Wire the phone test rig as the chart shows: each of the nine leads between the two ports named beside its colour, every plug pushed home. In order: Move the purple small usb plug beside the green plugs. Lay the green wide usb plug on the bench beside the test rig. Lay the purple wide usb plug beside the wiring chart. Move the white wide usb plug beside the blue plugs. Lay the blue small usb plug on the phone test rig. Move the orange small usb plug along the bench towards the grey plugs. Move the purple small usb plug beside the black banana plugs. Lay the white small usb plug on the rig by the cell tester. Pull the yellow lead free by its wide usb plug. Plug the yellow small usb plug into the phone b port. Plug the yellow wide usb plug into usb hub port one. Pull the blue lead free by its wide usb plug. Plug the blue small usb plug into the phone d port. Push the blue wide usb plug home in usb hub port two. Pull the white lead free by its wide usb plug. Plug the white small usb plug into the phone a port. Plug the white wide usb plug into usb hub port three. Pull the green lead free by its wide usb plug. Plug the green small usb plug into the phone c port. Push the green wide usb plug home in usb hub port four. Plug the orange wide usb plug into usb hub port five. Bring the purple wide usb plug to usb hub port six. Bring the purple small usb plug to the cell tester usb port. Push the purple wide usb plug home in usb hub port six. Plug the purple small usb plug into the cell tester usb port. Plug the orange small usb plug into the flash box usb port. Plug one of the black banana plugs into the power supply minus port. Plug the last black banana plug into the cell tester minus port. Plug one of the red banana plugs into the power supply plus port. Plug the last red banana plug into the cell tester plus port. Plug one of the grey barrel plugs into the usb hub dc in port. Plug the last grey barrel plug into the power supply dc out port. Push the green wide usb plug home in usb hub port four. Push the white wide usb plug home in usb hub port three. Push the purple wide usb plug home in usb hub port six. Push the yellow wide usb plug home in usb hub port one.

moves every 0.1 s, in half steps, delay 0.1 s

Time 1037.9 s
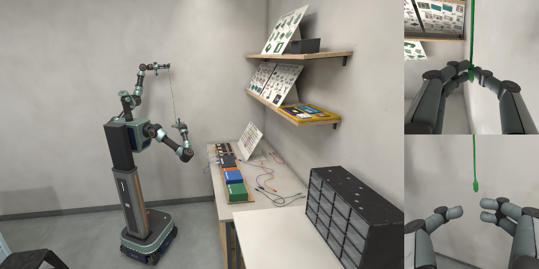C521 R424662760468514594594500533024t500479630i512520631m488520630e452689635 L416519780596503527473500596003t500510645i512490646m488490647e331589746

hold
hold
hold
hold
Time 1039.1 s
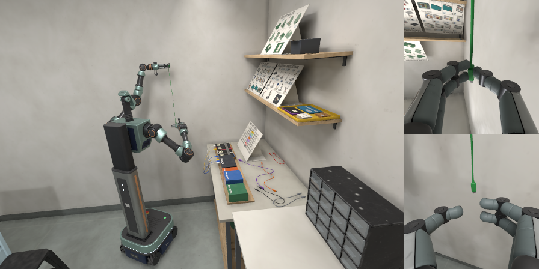C521 R424662760468514594594500533024t500479630i512520631m488520630e452689635 L416519780596503527473500596003t500510645i512490646m488490647e331589746

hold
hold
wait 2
R491496518502502499500
R485494536503506497500
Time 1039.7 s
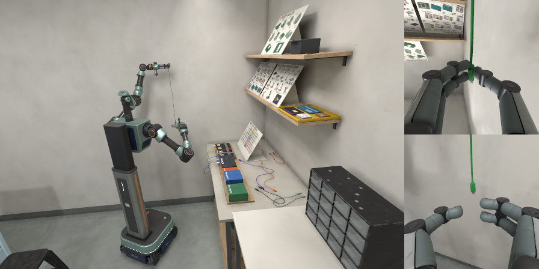C521 R424662760468514594594500533024t500479630i512520631m488520630e452689635 L416519780596503527473500596003t500510645i512490646m488490647e331589746

R480492545503508497500
R478494552502510496500
R476492559502510496500
R476494556502508496500 L496498495
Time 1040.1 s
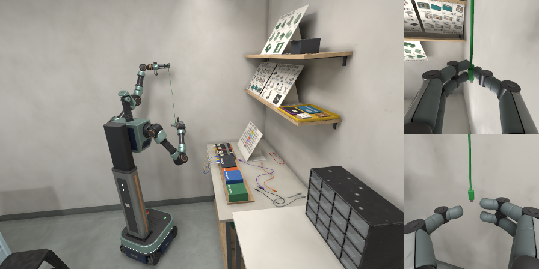C521 R421661769473513595596497528024t500479630i512520631m488520630e433707655 L416519780596503527473500596003t500510645i512490646m488490647e331589746

R482498544
R487502537500502500500
R490502535
R492502528
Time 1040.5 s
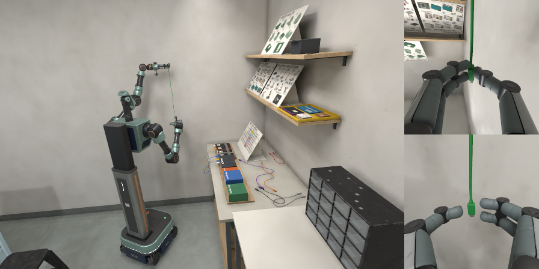C521 R417661780476512596597495524024t500479630i512520631m488520630e414712672 L416519780596503527473500596003t500510645i512490646m488490647e331589746

R493498514
R497498503
hold
hold
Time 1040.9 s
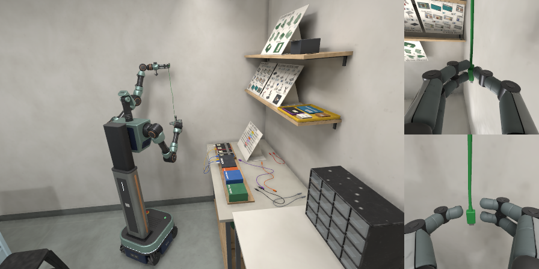C521 R416662784476512596597496524024t500479630i512520631m488520630e409712677 L416519780596503527473500596003t500510645i512490646m488490647e331589746

hold
hold
R499498498
hold
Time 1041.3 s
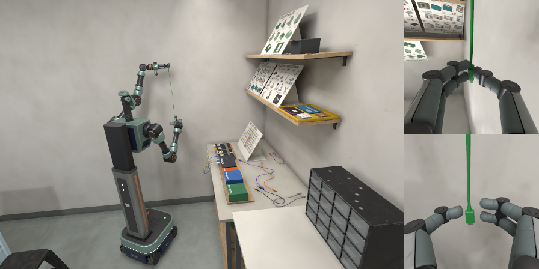C521 R417662784476512596597496524024t500479630i512520631m488520630e409712677 L416519780596503527473500596003t500510645i512490646m488490647e331589746

R499498498
R499498498
hold
hold
R493498495497500500500
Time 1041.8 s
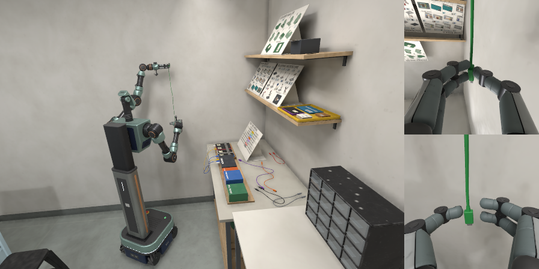C521 R417662784476512596597496524024t500479630i512520631m488520630e410712677 L416519780596503527473500596003t500510645i512490646m488490647e331589746

R491498492494500499500
hold
R496498495
R497498497
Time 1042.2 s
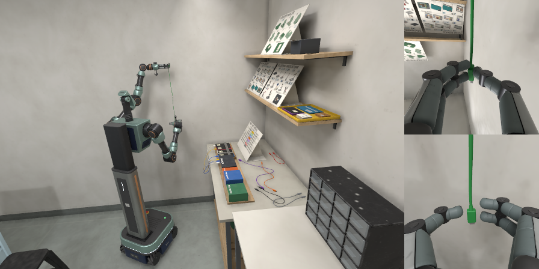C521 R416662783477515596597496524024t500479630i512520631m488520630e409712678 L416519780596503527473500596003t500510645i512490646m488490647e331589746

hold
hold
hold
hold
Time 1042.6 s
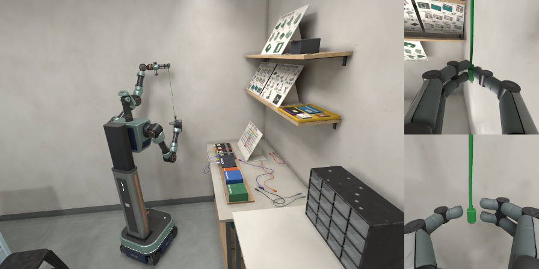C521 R416662783476515596597496524024t500479630i512520631m488520630e409712678 L416519780596503527473500596003t500510645i512490646m488490647e331589746

R496498498
hold
R497498500
hold
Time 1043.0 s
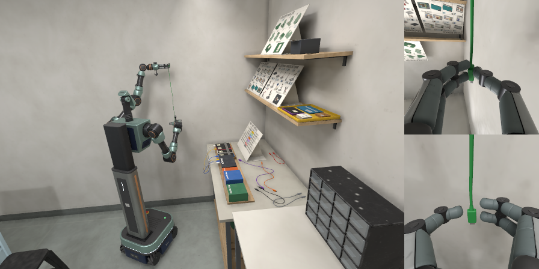C521 R416662783476515596597496524024t500479630i512520631m488520630e408712678 L416519780596503527473500596003t500510645i512490646m488490647e331589746

hold
R497498497t500506500i500495500m500495500
R496496495498500501500
R496498495i500495500m500495500
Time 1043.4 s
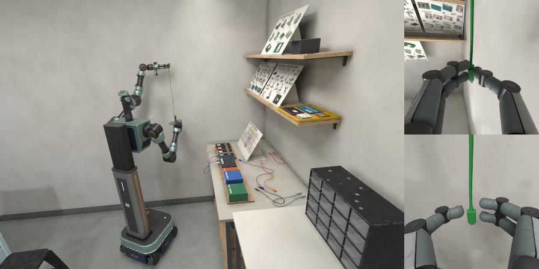C521 R416662783476515596597496524019t500482630i512518631m488518630e408712678 L416519780596503527473500596003t500510645i512490646m488490647e331589746

R497498497t500503500i500495500m500495500
Rt500502500i500495500m500495500
Rt500503500i500495500m500495500
Rt500504500i500495500m500495500
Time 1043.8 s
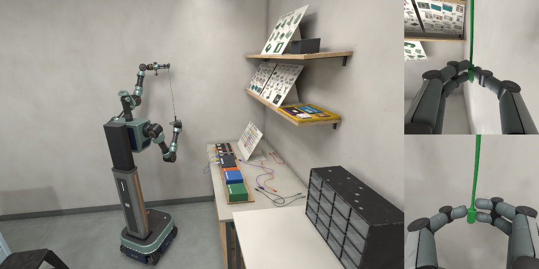C521 R415662783476515596597497524010t500485630i512512631m488512631e408712678 L416519780596503527473500596003t500510645i512490646m488490647e331589746

Rt500499500i500495500m500501500
Rt500500499i500499499m500499499
Rt500504497i500497498m500496498
Rt500508496i500495497m500493497
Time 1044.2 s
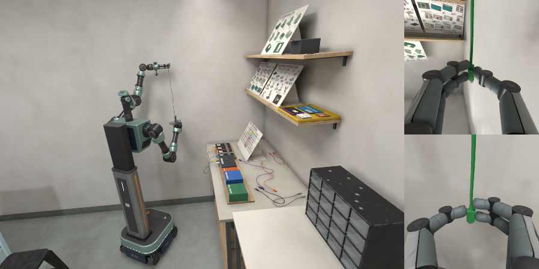C521 R415662783476515596597497524008t500485630i512509631m488512631e409712678 L416519780596503527473500596003t500510645i512490646m488490647e331589746

Rt500511493i500492495m500491495
Rt500512493i500491495m500490495
hold
hold
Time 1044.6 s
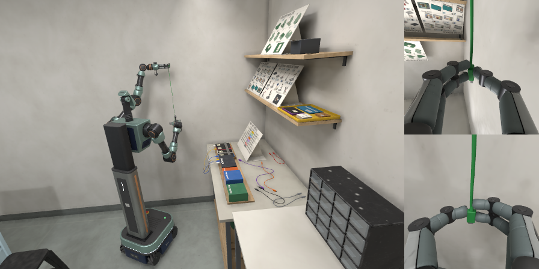C521 R415662783476515596597497524005t500487629i512508630m488511630e409712678 L416519780596503527473500596003t500510645i512490646m488490647e331589746

B501500497
B504498487
B508496471
B513493455
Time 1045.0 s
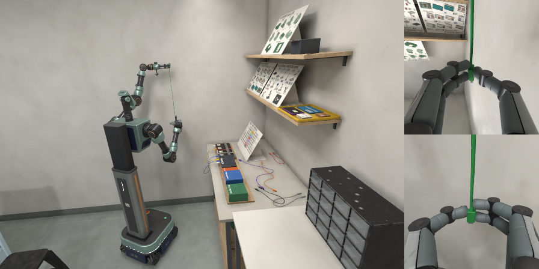C521 R418662781479515597598497522005t500487629i512508630m488511630e409712677 L419519778597503524476500597003t500510645i512490646m488490647e332589747

B517491443
B520489432
B521489429
B520489430
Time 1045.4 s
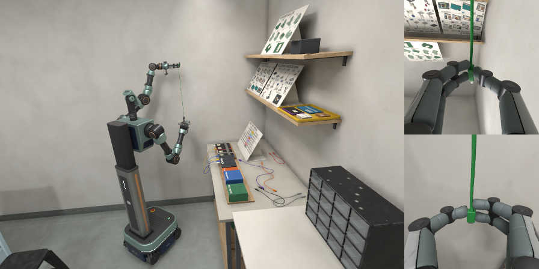C521 R446662769496516599600497505005t500487629i512508630m488511630e417712669 L446519766600503507493500600003t500510645i512490646m488490647e352589750

B519489433
B516491441
B513493454
B509496469
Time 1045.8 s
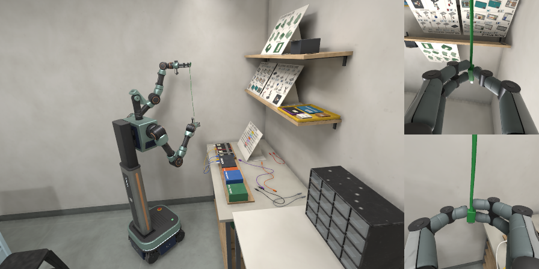C521 R471662751514515598599497486005t500487629i512508630m488511630e425712657 L471519747599503488512500599003t500510645i512490646m488490647e377589749

B505498484
hold
hold
hold
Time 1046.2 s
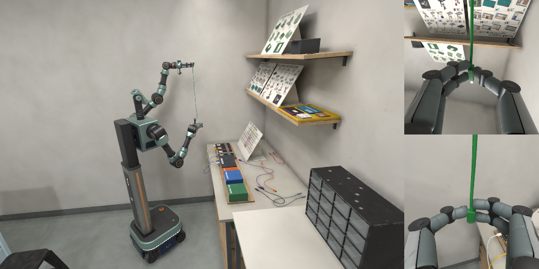C521 R476662746518515597598497482005t500487629i512508630m488511630e426712654 L476519743599503484516500599003t500510645i512490646m488490647e384589748

hold
hold
hold
hold
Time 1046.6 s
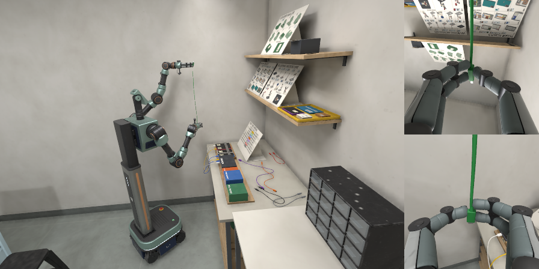C521 R476662746518515597598497482005t500487629i512508630m488511630e426712654 L476519743599503484516500599003t500510645i512490646m488490647e384589748

hold
hold
hold
hold
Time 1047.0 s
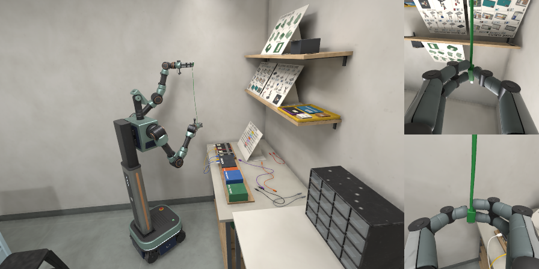C521 R476662746518515597598497482005t500487629i512508630m488511630e426712654 L475519743599503484516500599003t500510645i512490646m488490647e384589748

R496512508488492492500 L497534518498502507500
R496526517477486482500 L495570538496504511500
R498534520473482481500 L494590549495506512500m500513494
R501536517473482481500 L490592545495506512500t500484493i500512495m500515494
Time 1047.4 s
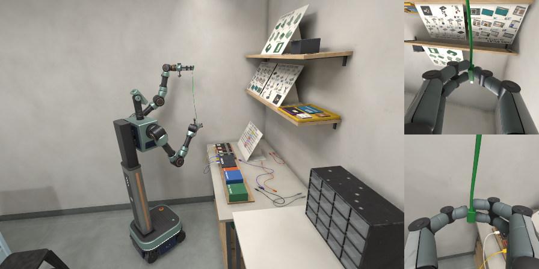C521 R475666748513524596599488489005t500487629i512508630m488511630e428711656 L475529748598508483517502598003t500510645i512490646m488490647e387595752

R502536512474482478500 L484592534496506514500t500483491i500514494m500516493
R502534506474482478500 L482590525497506513500t500482490m500517492
R504536502474482478500 L480590522498506510500
R507538502474482478500 L480594522498506510500
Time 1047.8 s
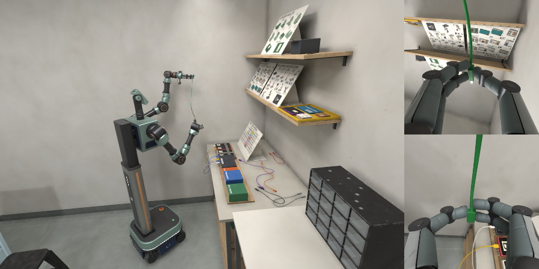C521 R476674751506541591596472507005t500487629i512508630m488511630e431708661 L473549755596515478521507598002t500509645i512490646m488490647e392613760

R510540502475480479500 L480594522498508510500
R514540501476480478500 L478596521499508508500
R517540496476480478500 L476594518499506508500
R516540492475480479500 L476594515498504507500
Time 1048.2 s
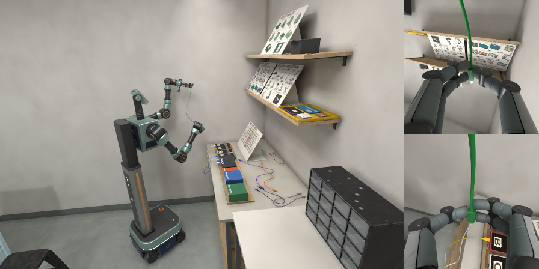C521 R479684751501556583588460526005t500487629i512508630m488511630e434705664 L468569760594521474525510596002t500509645i512490646m488490647e394631764

R518538490475480479500 L476594512498504507500
R518540490476478478500 L478596511498504507500
R519540489476478478500 L479594512498504507500
R520540486475478479500 L480594514498502507500
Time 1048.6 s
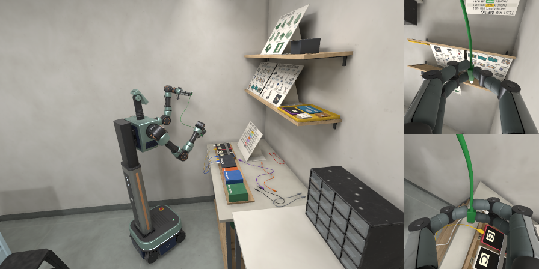C521 R483693749498569572576454547005t500487629i512508630m488511630e437703666 L464590763593524471527513596002t500509645i512490646m488490647e393649765

R521540485476478481500 L481596511498500507500t500484492i500512494m500515493
R522540482476478481500 L481596511496500508500t500488494i500510496m500512495
R522540479475476482500 L482594513496498508500
R522538479475476482500 L483594514495496509500t500487494
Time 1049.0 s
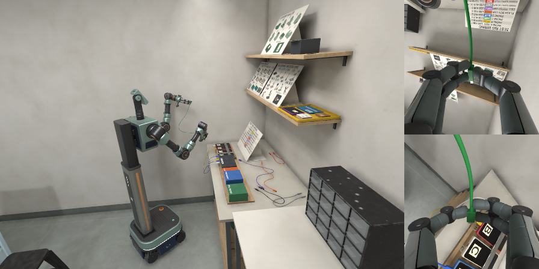C521 R488702745498581558560454566005t500487629i512508630m488511630e439700668 L460610766591528470526516595003t500510645i512490646m488490647e388666764

R522538479476476484500 L483596514496496511500
R520538478476476484500 L483596514496496511500
R520536478476476484500 L483594514495494509500
R520536478476474484500 L483596514493492511500
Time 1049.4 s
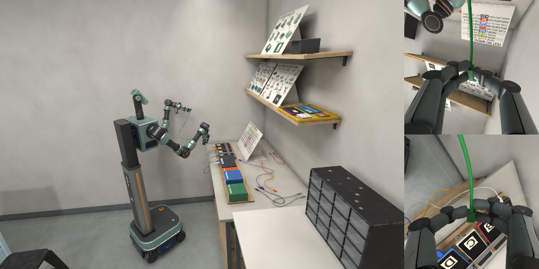C521 R493711741499590543541462583005t500487629i512508630m488511630e441698670 L457631769590534472521521595003t500510645i512490646m488490647e382681761

R519534476474474485500 L483596514495490512500
R519530476474474485500 L480594514496490514500
R519528476476474486500 L480594514494490515500
R516528476476474486500 L480594514494488515500
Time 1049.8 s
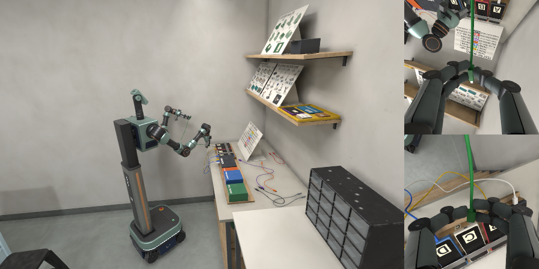C521 R498719736502597526520474595005t500487629i512508630m488511630e442696673 L454652772588541477512527596003t500510645i512490646m488490647e373694756

R515524477476474486500 L477592514496488514500
R513520478476474486500 L475592513496488514500
R513518481476474486500 L475592513497488515500
R514518483477476488500 L472594513497488518500
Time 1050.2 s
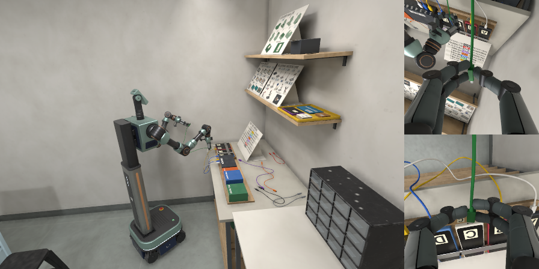C521 R501724731508599509499491600005t500487629i512508630m488511630e441695675 L449672776586549483501531595003t500510645i512490646m488490647e363703751

R514524488482482491500 L471590512497488515500
R514536491488488495500 L468592511498486517500
R513546494 L464592509500486518500
R513548497 L465582508498488517500
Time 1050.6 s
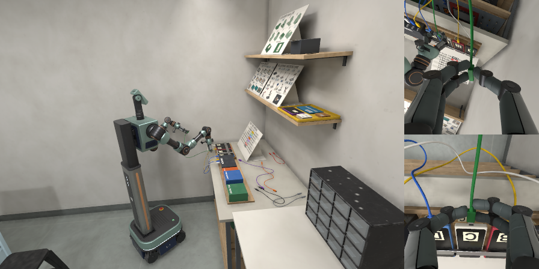C521 R505731728512599499487503599005t500487629i512508630m488511630e441694677 L443692779580559490488532594003t500510645i512490646m488490647e353710745

R509530498 L477552504499494511500
R502510499
R499498498
hold
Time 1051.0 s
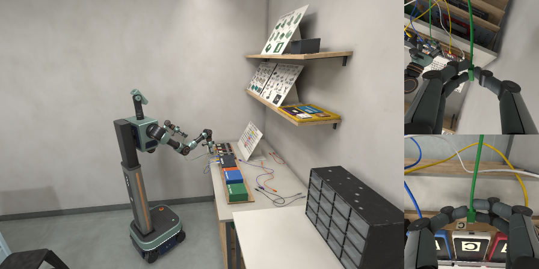C521 R506737728513599499487503599005t500487629i512508630m488511630e441694677 L439702780576564493483531593003t500510645i512490646m488490647e347713741

hold
hold
L500498497
R500496497 L503496497
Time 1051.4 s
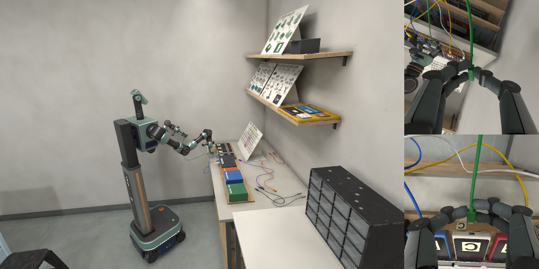C521 R506737728513599499487503599005t500487629i512508630m488511630e441694677 L439702780576564493483531593003t500510645i512490646m488490647e348713741

hold
hold
R499498498
hold
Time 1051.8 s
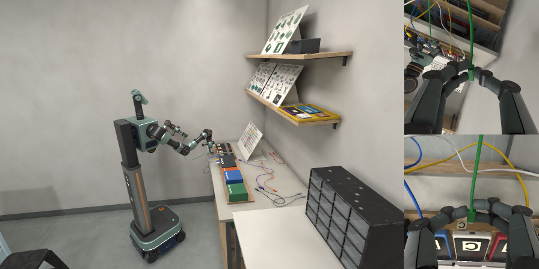C521 R507736728513599499487503599005t500487629i512508630m488511630e441694676 L440701779576564493483531593003t500510645i512490646m488490647e349712741

hold
hold
R508498501499498496500
R518498503498498491500
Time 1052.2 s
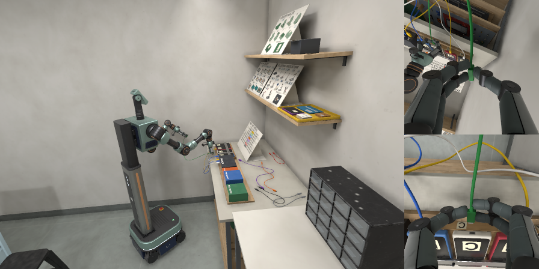C521 R507736728513599499487503599005t500487629i512508630m488511630e441694676 L440701779576564493483531593003t500510645i512490646m488490647e349712741

R524500504498498488500
R521498503499498490500
R514498501499500493500
hold
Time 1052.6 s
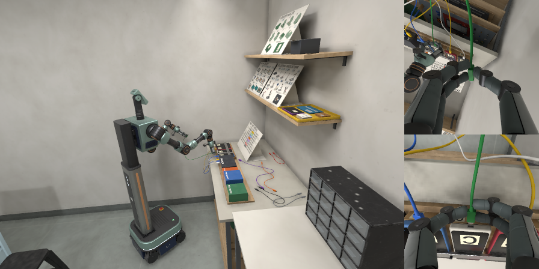C521 R512737729520598498486505599005t500487629i512508630m488511630e442693677 L440701779576564493483531593003t500510645i512490646m488490647e349712741

hold
hold
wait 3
R502498499
R504498499503500500500
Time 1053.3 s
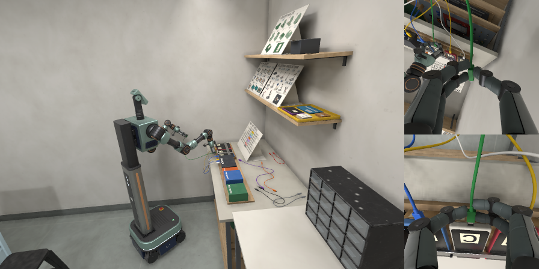C521 R512737729520598498486505599005t500487629i512508630m488511630e442693678 L440701779576564493483531593003t500510645i512490646m488490647e349712741

R506498501
R504498499
R503498497
R503500497
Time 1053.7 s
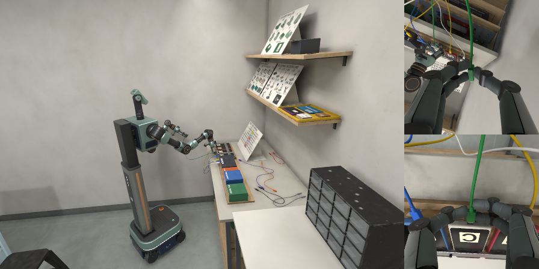C521 R514737729520598499486504599005t500487629i512508630m488511630e443692677 L440701779576564493483531593003t500510645i512490646m488490647e349712741

R504496499
R504494499
R507494499504500499500
R510496499507500499500
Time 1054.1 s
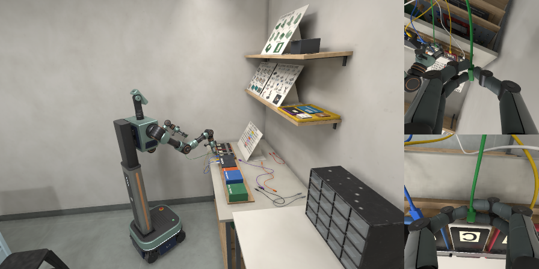C521 R514737729520598499486504599005t500487629i512508630m488511631e444692677 L440701779576564493483531593003t500510645i512490646m488490647e349712741

R512496498497500500500
R514496498486500499500
hold
R513496500496500498500
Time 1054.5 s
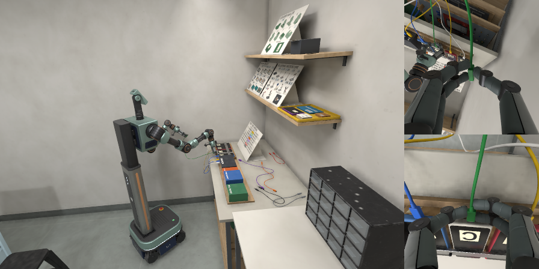C521 R515737729520598495486508599005t500487629i512508630m488510630e445690679 L439701779577564493483531593003t500510645i512490646m488490647e349712741

hold
hold
hold
R512494498512500498500
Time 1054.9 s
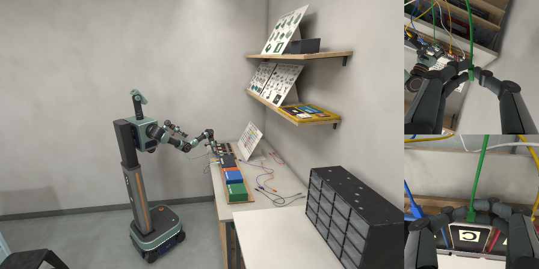C521 R515737729520598494486509599005t500487629i512508630m488510630e445689679 L439701779577564493483531593003t500510645i512490646m488490647e349712741

R514492498518500500500
R517496499504500499500
R520498499487500497500
R514498498492500499500
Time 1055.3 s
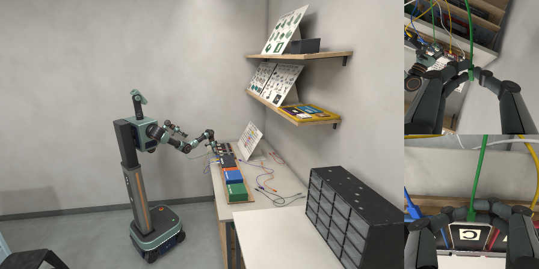C521 R516737729520598498486505599005t500487629i512508630m488510630e445690677 L439701779577564493483531593003t500510645i512490646m488490647e349712741

R513492500504500499500
R513494500507500499500
hold
hold
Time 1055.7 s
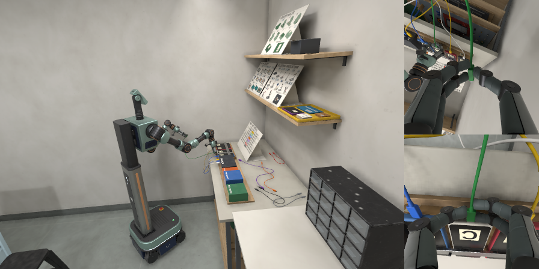C521 R516737729520598498486505599005t500487629i512508630m488510630e446690678 L439701779577564493483531593003t500510645i512490646m488490647e349712741

hold
R502494499
R493496498
R493496498
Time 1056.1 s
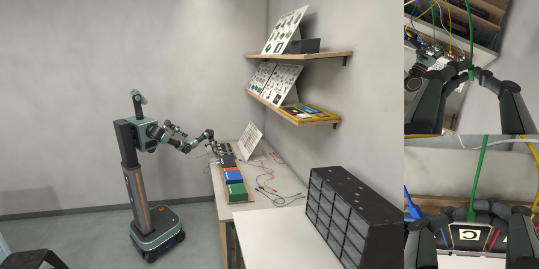C521 R516737729521598498486505599005t500487629i512508630m488510631e445690678 L440701780576564493483531593003t500510645i512490646m488490647e349712741

hold
hold
hold
hold
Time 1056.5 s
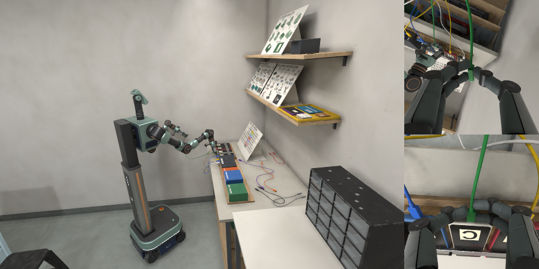C521 R516737729521598498486505599005t500487629i512508630m488511631e444691678 L440701779576564493483531593003t500510645i512490646m488490647e349712741

hold
hold
hold
hold
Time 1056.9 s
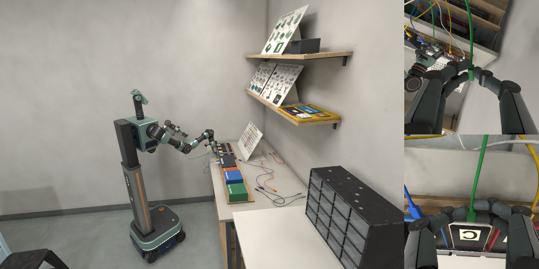C521 R516737729521598498486505599005t500487629i512508630m488511631e444691678 L440701779576564493483531593003t500510645i512490646m488490647e349712741

hold
L496498498
R497496500502500499500t500506496i500498498m500495497
R497490500t500498500i500506500m500503499 L493498498
R494484499t500493501i500510501m500507500 L493498498500498500500
R492474499t500493501i500510501m500507500
R490466501t500494500m500506500
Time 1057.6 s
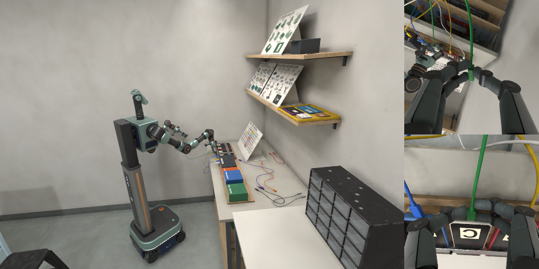C521 R515735729521598499486504599011t500485630i512512630m488514630e444691678 L439701779576564493482531593003t500510645i512490646m488490647e348713741

R489454499t500498500i500503500m500503500 L496500498502500499500
R486444499m500501500
R482440497502500499500t500501500 L496498498
R475438495505500496500 L496498498
